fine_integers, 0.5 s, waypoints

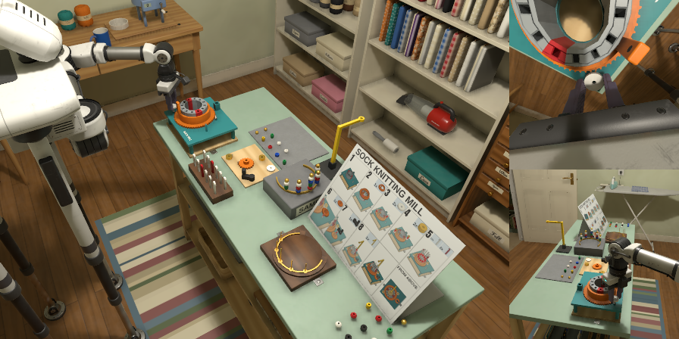R 592 198 112, 0 0 -100, -71 -71 0, 31. Base. Camera 179 -1167 1083, 36 62 -69, 86 -50 0
59231,19775,11240,29026,-12015,64,3052,0,0,0

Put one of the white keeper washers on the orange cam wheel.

59229,19686,10327,29025,-12018,63,2569,1,0,0
